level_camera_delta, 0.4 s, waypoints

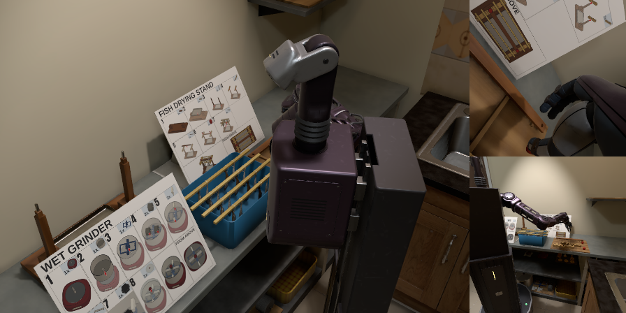R 220 925 1473, 32 91 26, -71 5 70, 33, tips 13 17 104, 20 62 105, 5 62 105, -9 34 55, -18 33 50. Base. Camera 1079, 0 60 80, 100 -1 0

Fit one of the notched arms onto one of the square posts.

R564583482488488518500t500500500i500500500r500500499l500500500 B500500500
